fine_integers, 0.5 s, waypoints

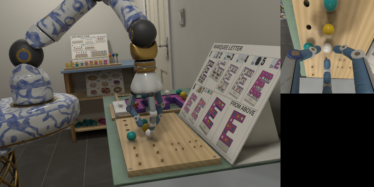R 288 -400 52, 1 0 -100, 64 -77 0, 35, tips 0 -26 146, 22 13 146, -22 13 146. Base. Camera -128 -1035 304, 51 83 -21, 84 -54 -7
28815,-39972,5194,-29513,-10766,-95,3519,0,-2586,14628,2182,1263,14616,-2239,1262,14628,0,0,0

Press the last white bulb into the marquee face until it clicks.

28853,-39938,4116,-29541,-10761,-94,3543,0,-2596,14617,2162,1261,14627,-2166,1245,14653,38,7,0
